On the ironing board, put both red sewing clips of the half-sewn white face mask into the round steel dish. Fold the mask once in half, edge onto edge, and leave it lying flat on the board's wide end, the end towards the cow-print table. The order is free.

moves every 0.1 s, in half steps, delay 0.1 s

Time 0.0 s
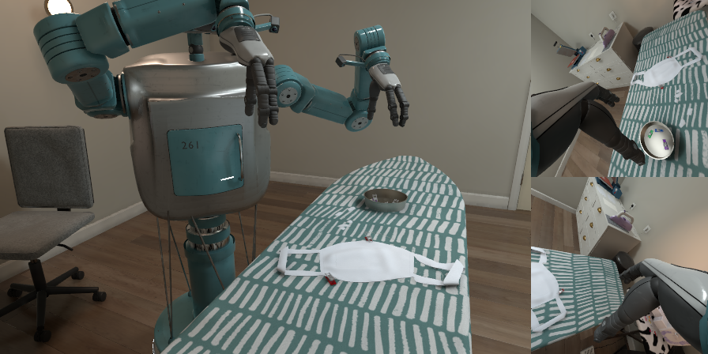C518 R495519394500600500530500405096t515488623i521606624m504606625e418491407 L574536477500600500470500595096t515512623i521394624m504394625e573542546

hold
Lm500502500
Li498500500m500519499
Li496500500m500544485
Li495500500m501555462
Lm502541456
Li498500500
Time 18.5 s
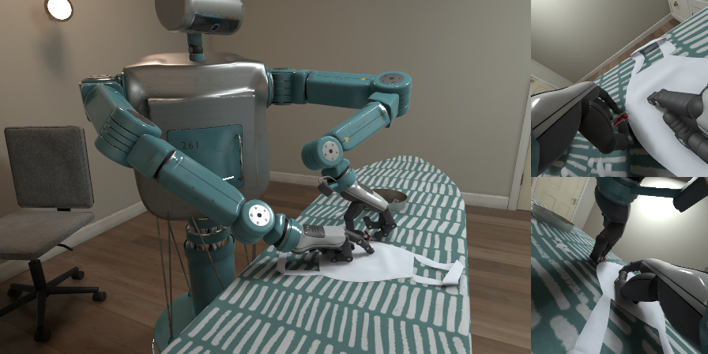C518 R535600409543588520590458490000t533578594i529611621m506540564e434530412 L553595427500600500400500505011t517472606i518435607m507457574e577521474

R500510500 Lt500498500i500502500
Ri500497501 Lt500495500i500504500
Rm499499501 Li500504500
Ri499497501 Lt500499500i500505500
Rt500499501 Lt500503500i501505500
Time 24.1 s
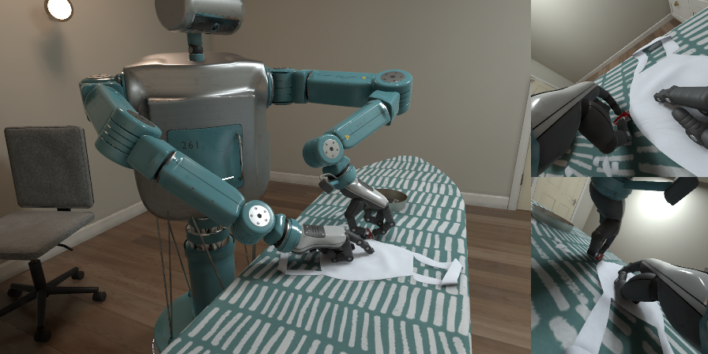C518 R535600409543588520590458490000t533578595i530610622m505540564e434530412 L554594431500600500400500505005t518467606i520440608m507455563e578520477

L510482530
L509462528
Ri496495501m501500501 L506452525
L505466515
Rt500498501 Lt500495499
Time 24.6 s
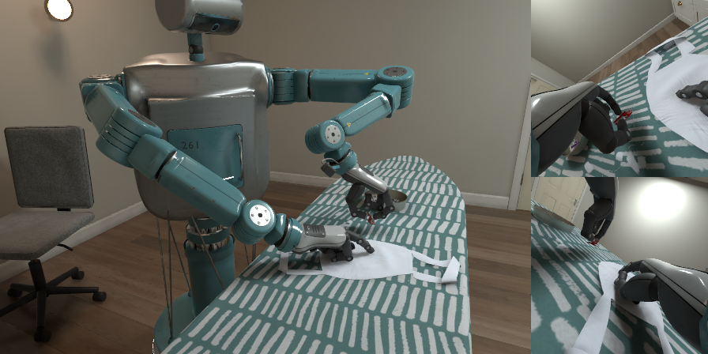C518 R535600410543588520590458490000t533578594i529610621m505540563e434530412 L556587439500600500400500505005t518467606i520440608m507455563e582517485

hold
hold
Rm499501501 Lt500494498
Ri498495502
Rt499498502
Ri498494503
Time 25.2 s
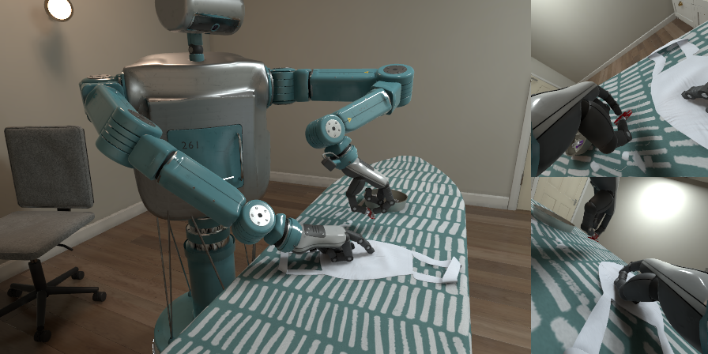C518 R535600409543588520590458490000t533578594i528610621m505541564e434530412 L557586439500600500400500505005t518467606i520440608m507455563e583516486

Rt499498503
Li501510494
Rm500499501
Rt500499502
hold
Ri499495501
Lt501494498
hold
Rt500499501m501500500
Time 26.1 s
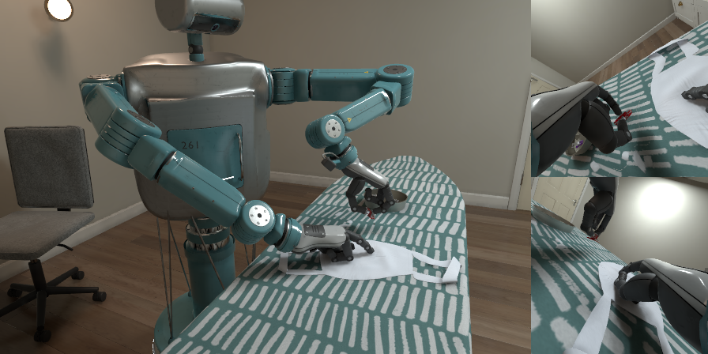C518 R535600409543588520590458490000t533578595i529610621m505540564e434530412 L557586439500600500400500505005t518467606i519440608m507455563e583516486

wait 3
Rm499500500
hold
hold
Rt499499501i498494502
hold
hold
Lt499494498
Rt500499500
Ri498494503
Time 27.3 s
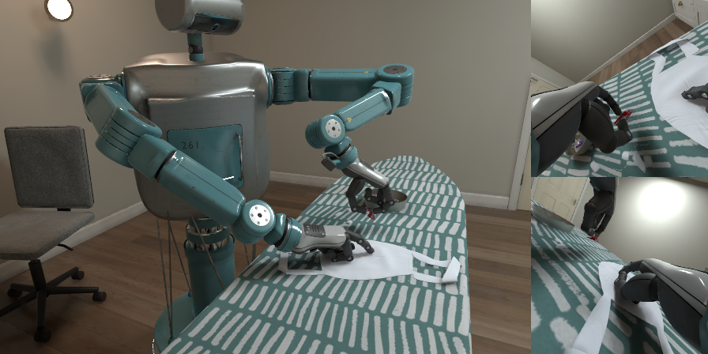C518 R535600409543588520590458490000t533578595i529610621m505540564e434530412 L557586439500600500400500505005t519468606i519440608m507455563e583516486

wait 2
Rm500500499
Rt500499502
Ri498495501
hold
Rm501500500
Rt499500501m501500501
hold
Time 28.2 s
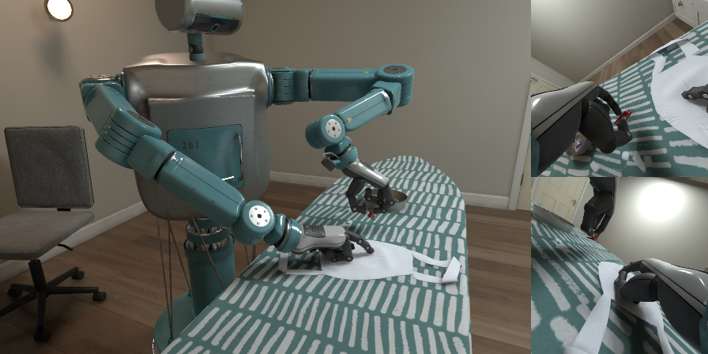C518 R535600409543588520590458490000t533578594i529610621m506540563e434530412 L557586439500600500400500505005t519468606i519440608m507455563e583516486

hold
Rt500499501i498494502
Rm499499501
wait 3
Rt500498501m500500501
hold
hold
Ri498494502
hold
Rt500499502
R497502498m500501501 L507496511500496500500
R497478498i498493502 L524486542500488500500
R494452499 L540476573500480500500
R482436499500506504500i500500501 L545476588500476500500
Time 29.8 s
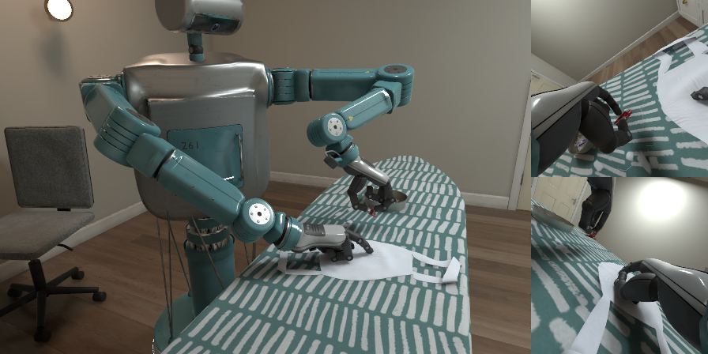C518 R535599409542588520591459490000t533577595i528606622m505540564e434528411 L559584443500600500400500501005t519468606i519440608m507455563e584516491

R462438498500512507500t500501499i501505499m500500499 L545484588501476503500
R436444494501518510500i502505498 L546496586500476507500
R419446495503522511500e395484465 L548506587498478511500
R410446498502524513500i501502499e394482474 L547514584497478512500
R409446496502526513500e405474483 L540516573498480511500
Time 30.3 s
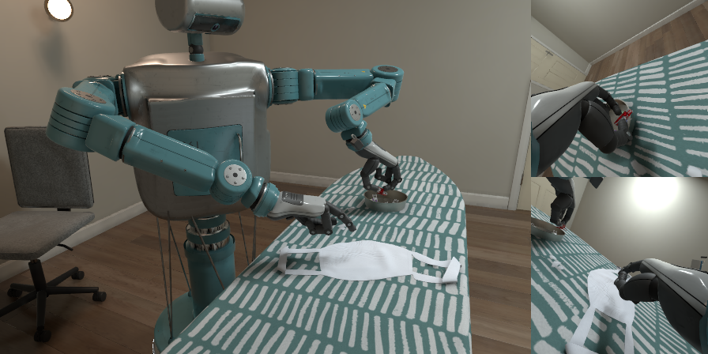C518 R522583408539591515591465478000t533578595i529609622m505541564e415519403 L571581466495600499402495480005t519468606i519440608m507455563e586517521

R409448496502526513500 L524512545499488506500
R407450495501526514500 L510506518
R407450495502526515500 L502502504500498500500
R410450495503526514500
R410450495503524514500
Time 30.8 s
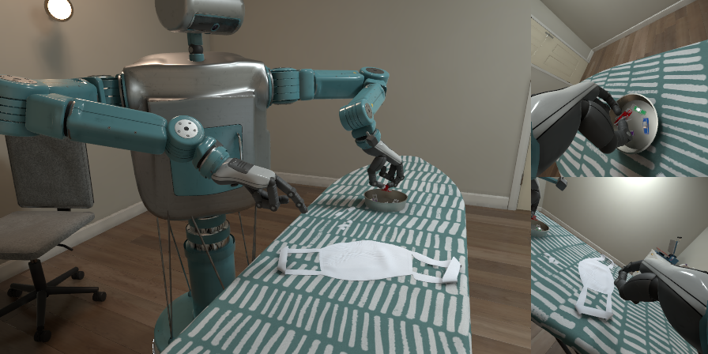C518 R497569406531595507586475456000t533578595i529610621m505541564e391511400 L577584477490599496405489470005t519468606i519440608m507455563e582518537

R410450495502524515500e437440520 L500500500
R410450495502526515500e438440526
R410450495502526515500e435444531
R410450495502526515500e435452534
R410448495502526515500e439456540
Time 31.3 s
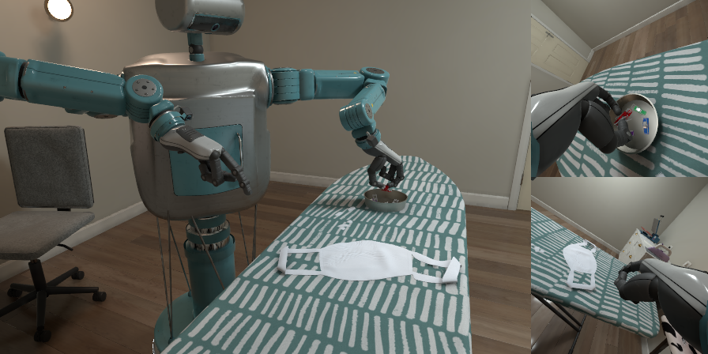C518 R472555405520598502576486436000t533578595i529610621m505541564e373497406 L577584477490599496405489470005t519468606i519440608m507455563e583518537

R410448495502528515500e435462542
R409448492501528514500e440470546
R409450492503526514500e441478548
R411448493503526514500
R411448493502526515500
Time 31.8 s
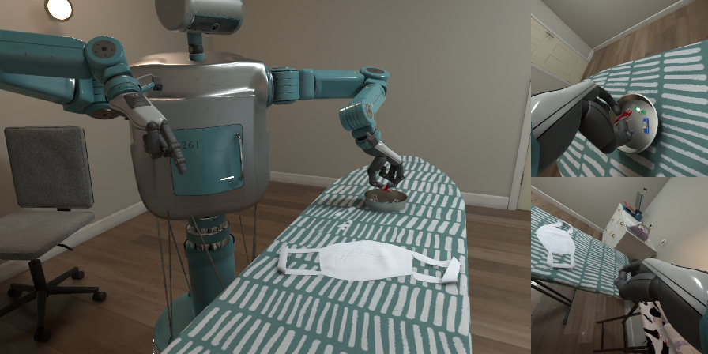C518 R447541403508600499559495419000t533578595i529610621m505541564e355489418 L577584477490599496405489470005t519468606i519440608m507455563e583517537

R421454495502524513500
R455474497502514508500
hold
hold
R501500498
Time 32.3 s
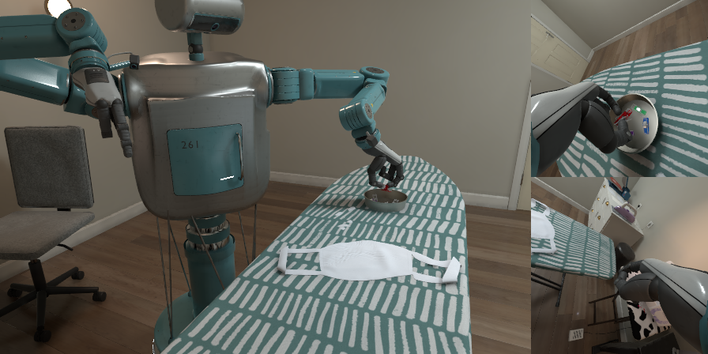C518 R431532402500600500546500411000t533578595i529610621m505541564e346488426 L577584477490599496405489470005t519468606i519440608m507455563e583517537

hold
hold
hold
L500498500
hold
hold
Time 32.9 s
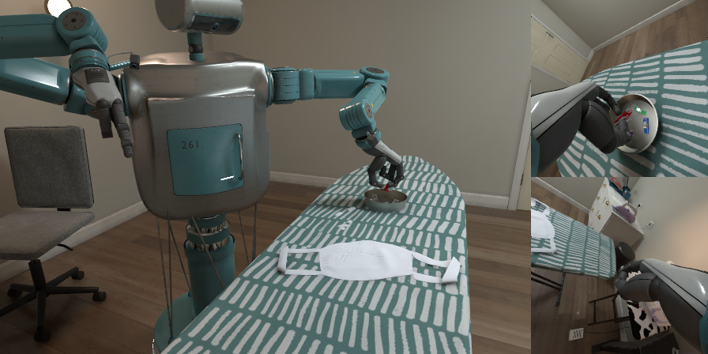C518 R431532402500600500546500411000t533578595i529610621m505541564e346488426 L577584477490599496405489470005t519468606i519440608m507455563e583517537

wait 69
L498522499504500489500
L498540499507500481500
L498536499505500484500
L499520502
L499508502
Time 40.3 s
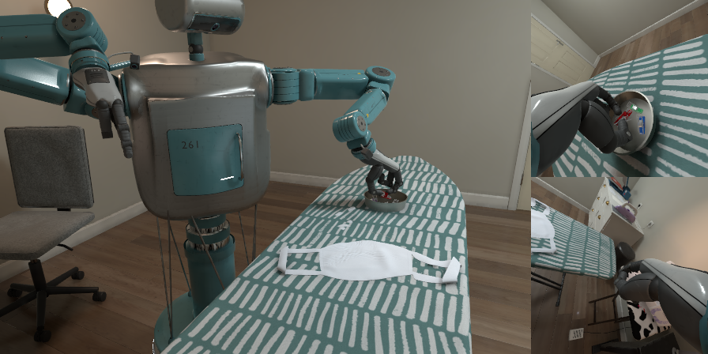C518 R432532402500600500546500411000t533578595i529610621m505541564e346488426 L577590477499600500405499470005t519468606i519440608m507455563e585518530

hold
hold
hold
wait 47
Lt500495499i501508495
Lt500498499i500504498
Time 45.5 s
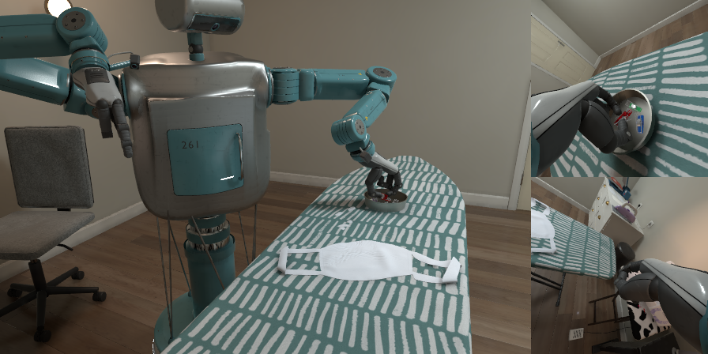C518 R432532402500600500546500411000t533578595i529610621m505541564e346488426 L577591477500600500405500470005t519468606i519440608m507455563e585518529

Lt500501500i500499500
hold
Lt500502500i500498500
Lt500503500i500498500
Li500497500m500500501
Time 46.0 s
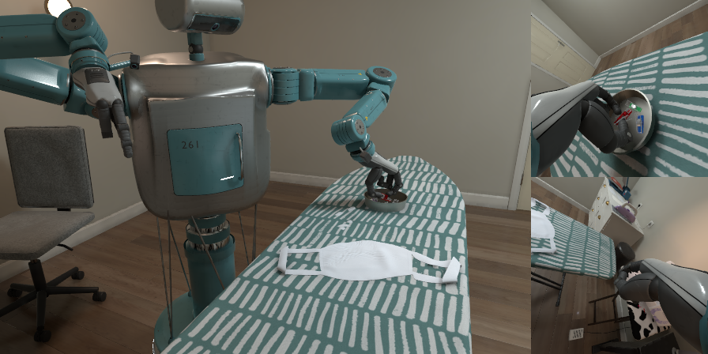C518 R432532402500600500546500411000t533578595i529610621m505541564e346488426 L577591477500600500405500470007t519469606i519439608m507455563e585518529

Lt499501500i499498500m500501505
Lm500501506
L500484500498500508500m500500506
L501464498495500516500t499500500m500500506
L500450493495500520500m500501505
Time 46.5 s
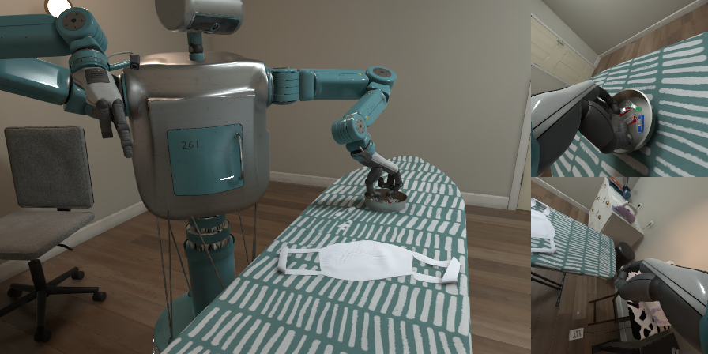C518 R432532402500600500546500411000t533578595i529610621m505541564e346488426 L577589477498600499405498470010t518471606i518436608m507456569e585518531

L495448485496500519500i499499500e490502524
L495464485497500512500m500500502e497506510
L497486493
hold
hold
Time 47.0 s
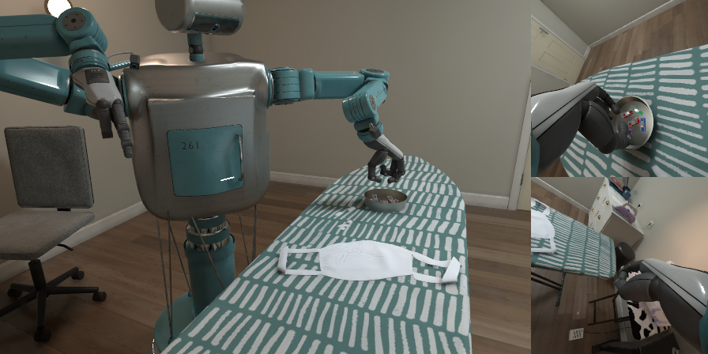C518 R432532402500600500546500411000t533578595i529610621m505541564e346488426 L575579474485599496406484470010t518471606i517435608m507456574e583518536

hold
Lt500501503i500498504m499500503
Lt500510512i498487513m499499516
Lt500525518i500473517m498481539
Lt499535513i501468511m498448546
Lt498530505i502476503m498445533
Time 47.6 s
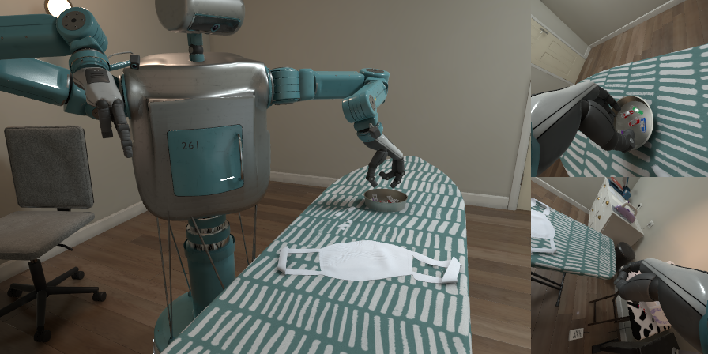C518 R432532402500600500546500411000t533578595i529610621m505541564e346488426 L575579474485599496406484470041t518488622i516414625m505449604e583518536

Lt498518499i504490499m500460511
Li504495499m500479500
Li503497499
Lm500495500
L499500497t500499500i500504501m500502500
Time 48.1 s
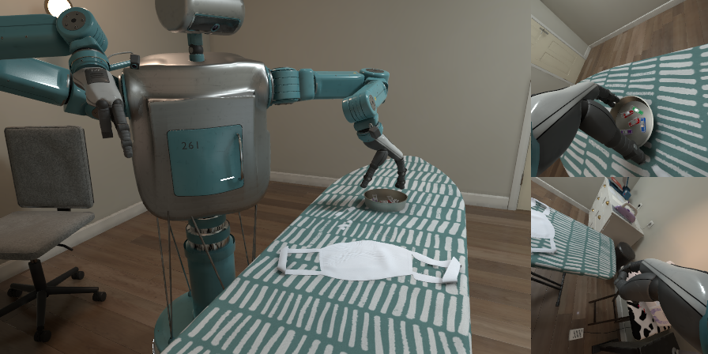C518 R432532402500600500546500411000t533578595i529610621m505541564e346488426 L575579474485599496406484470096t516512623i521395624m504394625e583518536

L486496468500506496500t500493501i500511501m500509500
L469492432501512491500t499488501i500514501m500512500
L459490410502514489500i500505500m500512500
L458490407503514488500i500504500m500505500
L457492409503514488500t500499500i500501500m501500500e496480362
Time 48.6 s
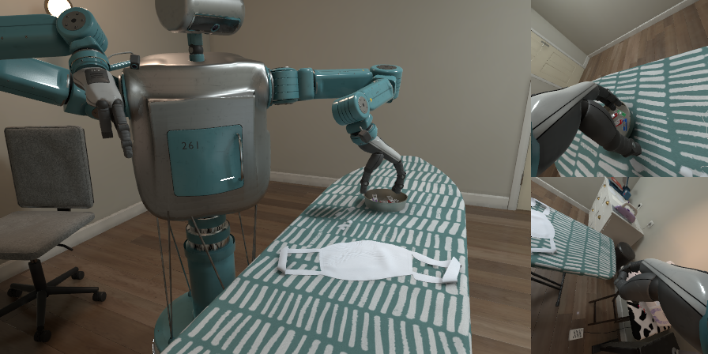C518 R432532402500600500546500411000t533578595i529610621m505541564e347488426 L569578460491600498403491478079t515501624i521407625m504407625e587515519

L458494407502514489500t500494501i500506500m500501500e486476372
L458498407501514491500t500498500i500501500m500501500e475484382
L459504410500516493500t500492500i500503500m500503500
L459510410500516496500t500501500i500499500m500501500
L459514410501514498500t500501500m500501500
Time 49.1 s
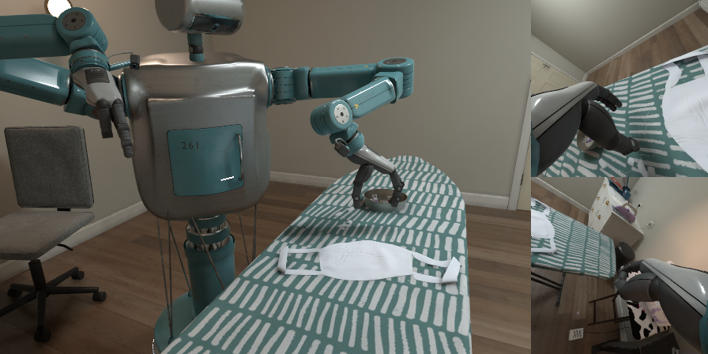C518 R432532402500600500546500411000t533578595i529610621m505541564e346488426 L558578435500600500400500491070t515495625i521411625m504409625e582511486

L460518411500514500500m500501500
L460520411498516499500
L461522414498516499500e451506433
L465522418498514499500e452504441
L476514443498510499500
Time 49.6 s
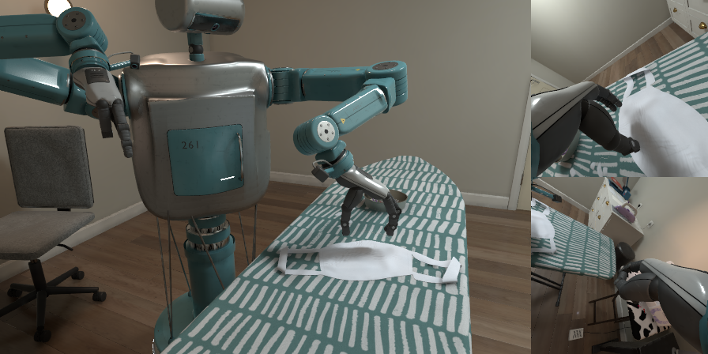C518 R432532402500600500546500411000t533578595i529610621m505541564e346488426 L547583411501600501400501505072t515497625i521410625m504410625e570514464

L489506472
hold
hold
hold
L500516500500498500500
L500530500500496500500
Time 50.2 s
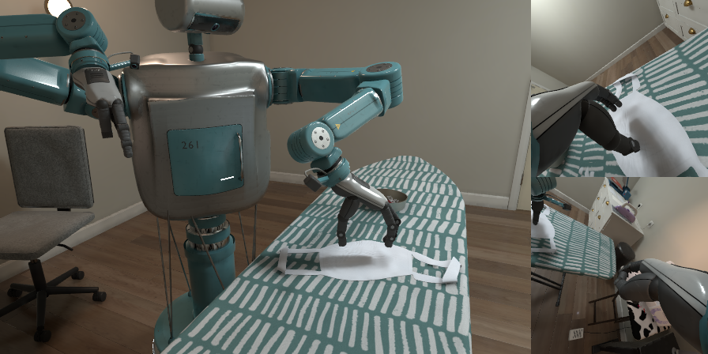C518 R432532402500600500546500411000t533578595i529610621m505541564e346488426 L545584406502600500400502508072t515497625i521410625m504410625e565514459

L500532500
L500528500
L500520500
L500512500
L500506500
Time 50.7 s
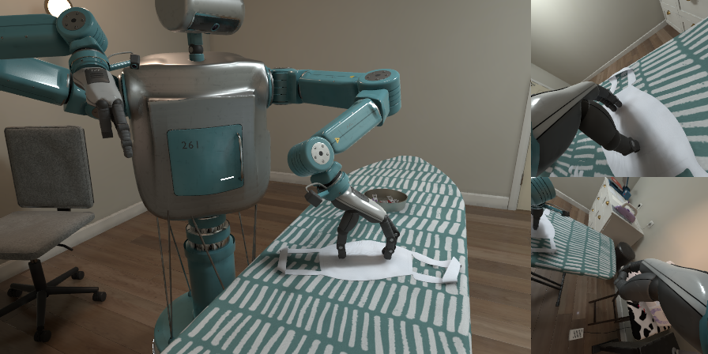C518 R432532402500600500546500411000t533578595i529610621m505541564e346488426 L545591406502600500400502506072t515497625i521410625m504410625e564518458

hold
hold
L500506500
Lt501500500
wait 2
Lt501495500i500505500m500505500
hold
Li500505500
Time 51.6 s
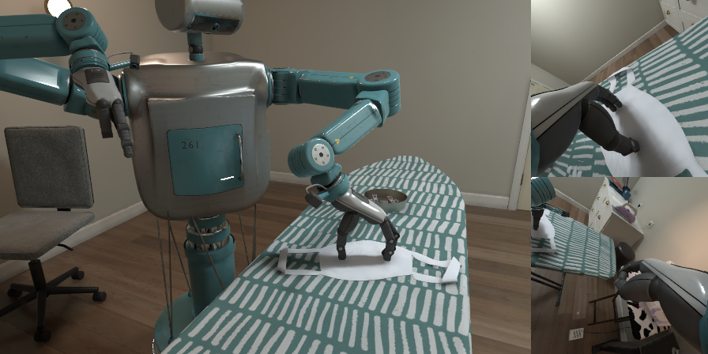C518 R431532402500600500546500411000t533578595i529610621m505541564e346488426 L545591405501600500400501506070t514496624i521413625m504411625e564519458

Lt501495500i500505500m500505500
Lt501495500i500505500m500505500
Lt501494500i500505500m500505500
Li500505500m500505500
Lt500494500i500505500m500505500
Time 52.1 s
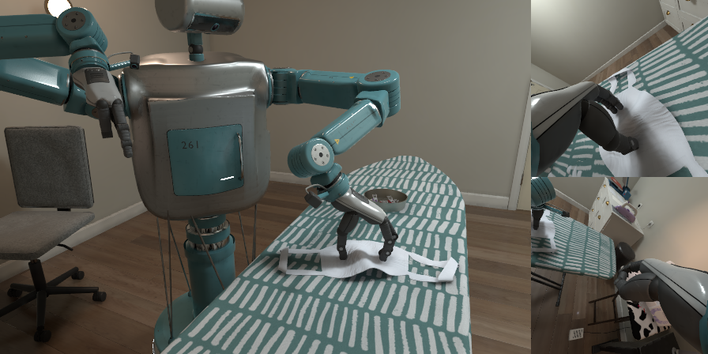C518 R431532402500600500546500411000t533578595i529610621m505541564e346488426 L545591405501600500400501506061t515494624i521419625m504416625e564519458

L501506503t500494500i500505500m500505500
Lt500494500i500505500m500505500
Lt500494500i500505500m500505500
Lt500494500i500505500m500505500
Lt500494500i500506500m500505500
